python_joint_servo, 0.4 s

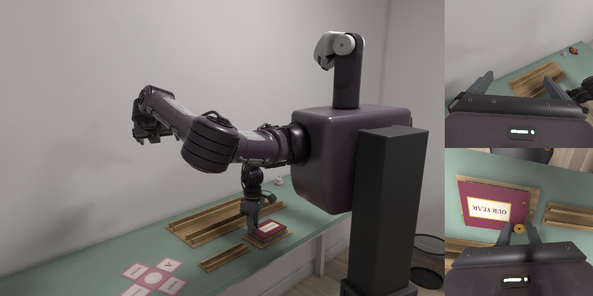R joints 81 -15 -102 79 -79 -7 152, 340 151 45, 0 -1 -100, -53 85 0, 32. L joints 70 132 -55 120 -38 37 -82, 400 471 420, 78 -29 -56, -30 -95 8, 110. Torso joints 790. Base. Camera -638 647 648, 90 -35 -25, -37 -93 -3
right.servo_j([1.410, -0.258, -1.781, 1.371, -1.379, -0.119, 2.651])
right.gripper.move(0.032)
left.servo_j([1.229, 2.303, -0.952, 2.098, -0.670, 0.638, -1.431])
left.gripper.move(0.110)
torso.move(0.790)
base.move(0.000, 0.000, 0.000)

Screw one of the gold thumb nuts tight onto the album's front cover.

right.servo_j([1.524, -0.278, -1.891, 1.412, -1.259, 0.000, 1.896])
left.servo_j([1.229, 2.303, -0.951, 2.098, -0.671, 0.638, -1.430])
